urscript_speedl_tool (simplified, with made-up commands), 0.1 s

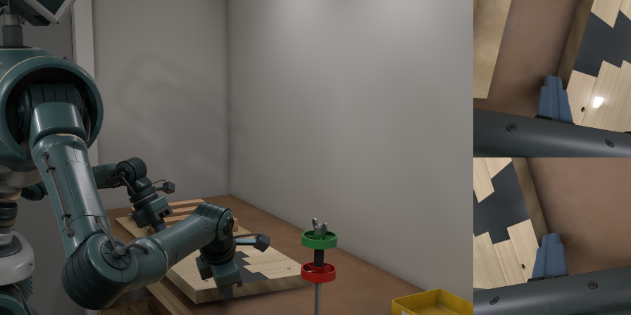R -18 519 1222, 12 86 50, 32 44 -84, 0. L -160 521 1498, 46 87 -18, 49 -42 -76, 0. Base. Camera 549, 0 20 98, 100 0 0

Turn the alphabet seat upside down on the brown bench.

right: speedl(in_tool([0.002, 0.009, 0.010, 0.00, 0.00, 0.00]), a=5)
right: rq_move(253)
left: speedl(in_tool([-0.007, -0.013, 0.005, 0.00, 0.00, 0.00]), a=5)
left: rq_move(255)
set_base([0.000, 0.000, 0.00])
